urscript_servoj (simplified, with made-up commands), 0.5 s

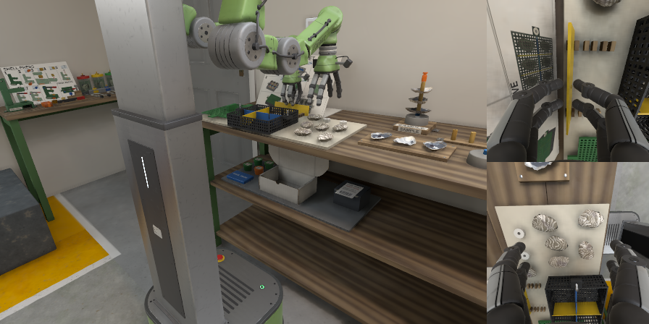R joints -3 -25 92 46 121 147 -56, 475 -177 950, 0 0 -100, -100 0 0, 126, tips 18 -74 147, 18 74 147, -18 74 147, -18 -74 147. L joints -9 48 25 14 33 -105 41, 670 107 866, -1 0 -100, -100 1 1, 15, tips 18 15 146, 18 -15 146, -18 -15 147, -18 15 146. Torso joints 720. Base. Camera -502 -716 1180, 65 65 -40, 69 -72 -6
right: servoj([-0.0513, -0.4423, 1.5988, 0.8053, 2.1086, 2.5656, -0.9842])
right: rq_move(0)
right: set_thumb([0.018, -0.074, 0.147])
right: set_index([0.018, 0.074, 0.147])
right: set_middle([-0.018, 0.074, 0.147])
right: set_ring([-0.018, -0.074, 0.147])
left: servoj([-0.1526, 0.8295, 0.4349, 0.2375, 0.5760, -1.8284, 0.7202])
left: rq_move(225)
left: set_thumb([0.018, 0.015, 0.146])
left: set_index([0.018, -0.015, 0.146])
left: set_middle([-0.018, -0.015, 0.147])
left: set_ring([-0.018, 0.015, 0.146])
set_torso([0.720])
set_base([0.000, 0.000, 0.0000])

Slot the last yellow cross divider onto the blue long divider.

left: servoj([-0.1498, 0.8336, 0.4056, 0.2458, 0.5642, -1.7925, 0.7082])
left: rq_move(224)
left: set_index([0.018, -0.016, 0.146])
